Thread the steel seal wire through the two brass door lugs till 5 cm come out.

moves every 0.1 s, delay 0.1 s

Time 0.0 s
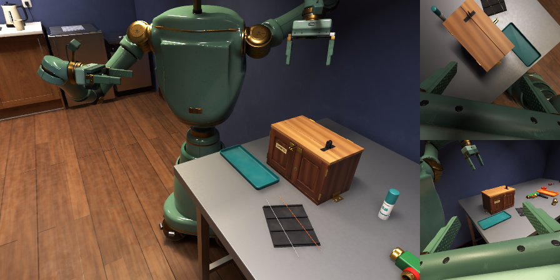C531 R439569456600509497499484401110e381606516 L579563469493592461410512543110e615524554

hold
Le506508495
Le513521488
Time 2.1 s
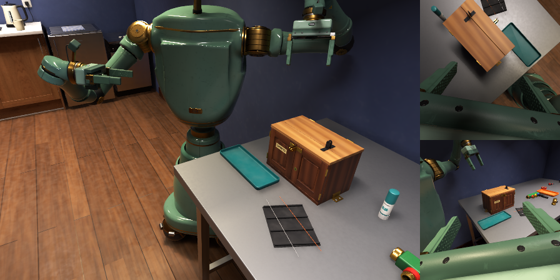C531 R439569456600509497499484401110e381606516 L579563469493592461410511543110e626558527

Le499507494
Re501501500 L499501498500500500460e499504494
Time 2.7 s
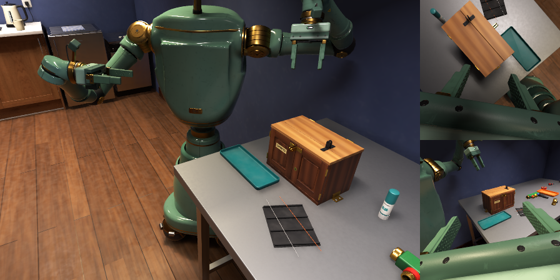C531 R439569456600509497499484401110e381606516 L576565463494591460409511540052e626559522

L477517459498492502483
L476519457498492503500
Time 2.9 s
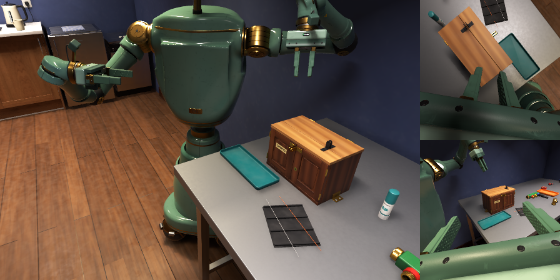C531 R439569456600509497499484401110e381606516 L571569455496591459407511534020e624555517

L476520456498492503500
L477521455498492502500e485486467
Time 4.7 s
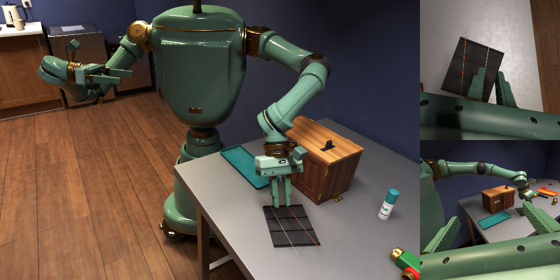C531 R439569456600509497499484401110e381606516 L549630381510588454402501480020e583564465

L506513498
L502504500
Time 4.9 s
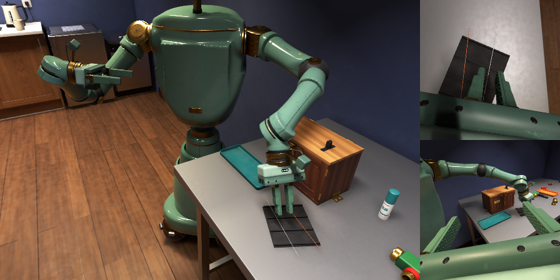C531 R439569456600509497499484401110e381606516 L551635380511588453403501477020e582568465

hold
hold
hold
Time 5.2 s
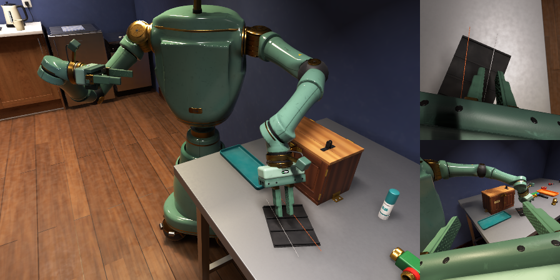C531 R439569456600509497499484401110e381606516 L551635380511588453403500477020e582568465

hold
L500503500
L500507499
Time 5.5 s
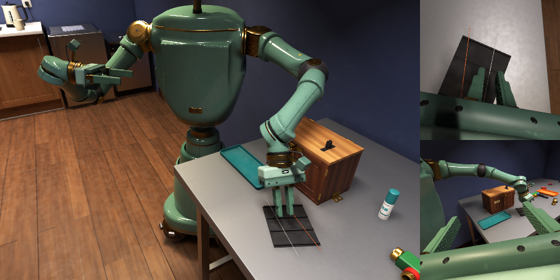C531 R439569456600509497499484401110e381606516 L551635380511588453403500477020e582568465

L499511499500500501500
L499513499
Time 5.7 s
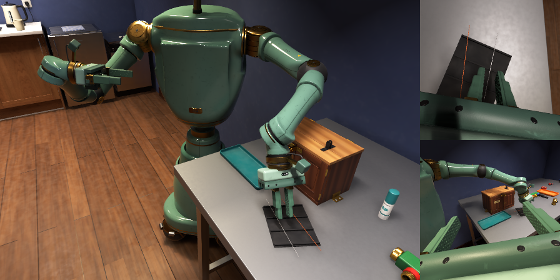C531 R439569456600509497499484401110e381606516 L551637379511588453403500477020e582569465

L499514499
L499514499499500500500
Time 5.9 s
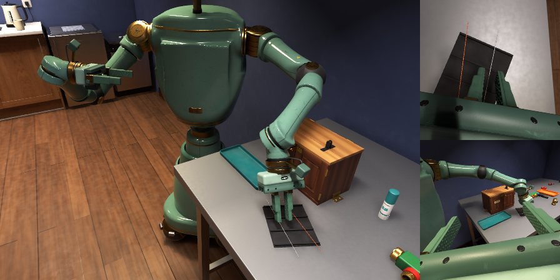C531 R439569456600509497499484401110e381606516 L550641379511588453403500477020e581571465

L500512500
L501508500
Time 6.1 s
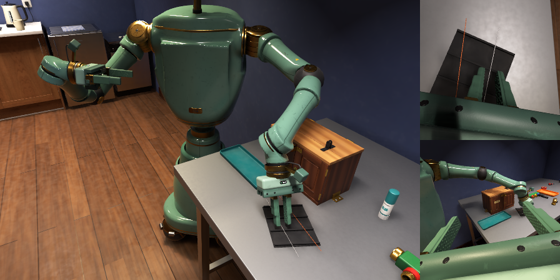C531 R439569456600509497499484401110e381606516 L550644379511588453403500477020e580573465

L500505501
L499502501
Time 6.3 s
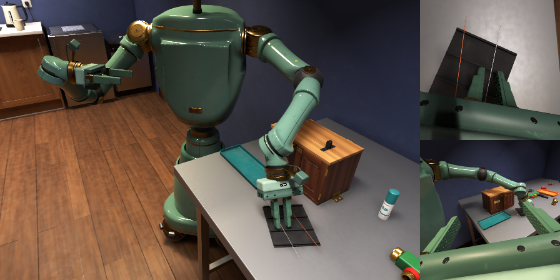C531 R439569456600509497499484401110e381606516 L551645379511587453403500477020e579574465

L500500500
L500500500
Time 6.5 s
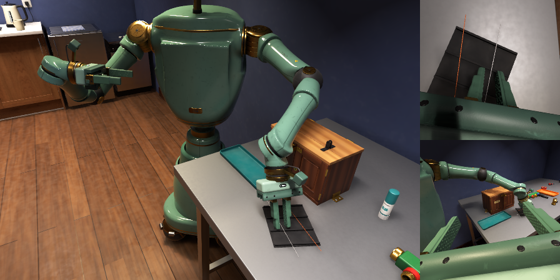C531 R439569456600509497499484401110e381606516 L550646379511587453403500477020e579574465

L500500500500500500480
hold
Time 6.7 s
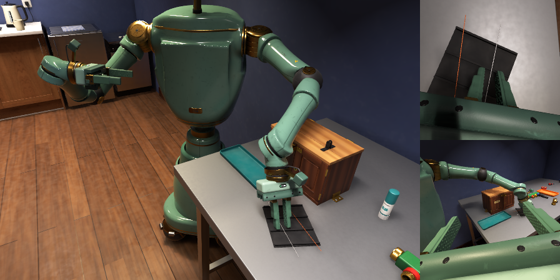C531 R439569456600509497499484401110e381606516 L550646379511587453403500477017e579574465

hold
L500499501
